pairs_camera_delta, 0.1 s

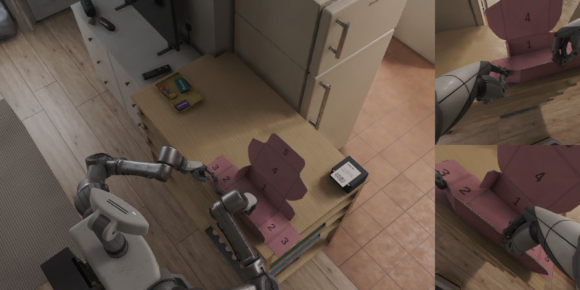R 104 282 1813, -13 66 74, 71 -46 54, 0, tips 17 42 133, 25 55 134, 6 54 133, -12 52 130. L -68 180 1877, 19 86 47, -76 44 -48, 0, tips 27 -85 102, 30 -116 132, 6 -44 70, -11 -41 64. Base. Camera 2549, -2 -55 -84

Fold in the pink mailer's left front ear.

R: position x=-2 y=+8 z=+9 rotation rx=-0.5 ry=-0.3 rz=+0.0 thumb thumb_x=+6 thumb_y=+40 thumb_z=-23 index index_x=-6 index_y=-22 index_z=-12 middle middle_x=-1 middle_y=-8 middle_z=-4 ring ring_x=+0 ring_y=-5 ring_z=-2 | L: position x=+36 y=+1 z=-2 rotation rx=+0.1 ry=+0.1 rz=-0.1 thumb thumb_x=+0 thumb_y=+0 thumb_z=+0 index index_x=+1 index_y=-3 index_z=-1 middle middle_x=+0 middle_y=+0 middle_z=-1 ring ring_x=+0 ring_y=+0 ring_z=+0 | base forward=+0 left=+0 turn_left=+0.0
